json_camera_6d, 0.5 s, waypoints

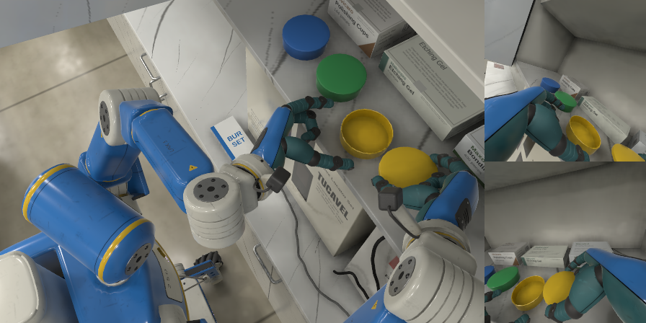R 220 14 623, -26 -31 91, 92 -35 15, 48, tips 15 6 124, 15 92 125, 7 45 63. L 134 -42 679, 93 -1 36, 18 88 -44, 61, tips 16 5 124, 16 -98 125, 6 -44 75. Base. Camera 1245, -3 -44 -90
{"right": {"position": [0.220, 0.014, 0.623], "rotation": [-0.276, -0.882, -0.383, 0.924, -0.352, 0.146], "gripper": 0.048, "thumb": [0.015, 0.006, 0.124], "index": [0.015, 0.092, 0.125], "middle": [0.007, 0.045, 0.063]}, "left": {"position": [0.134, -0.042, 0.679], "rotation": [0.313, -0.474, -0.823, 0.183, 0.881, -0.437], "gripper": 0.061, "thumb": [0.016, 0.005, 0.124], "index": [0.016, -0.098, 0.125], "middle": [0.006, -0.044, 0.075]}, "base": [0.000, 0.000, 0.000]}

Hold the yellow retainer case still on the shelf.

{"right": {"position": [0.219, 0.014, 0.622], "rotation": [-0.276, -0.882, -0.382, 0.925, -0.352, 0.144], "gripper": 0.033, "thumb": [0.016, 0.017, 0.124], "index": [0.015, 0.081, 0.126], "middle": [0.007, 0.045, 0.063]}, "left": {"position": [0.133, -0.041, 0.678], "rotation": [0.311, -0.470, -0.826, 0.181, 0.883, -0.434], "gripper": 0.061, "thumb": [0.015, 0.005, 0.124], "index": [0.016, -0.098, 0.125], "middle": [0.006, -0.044, 0.075]}, "base": [0.000, 0.000, 0.000]}
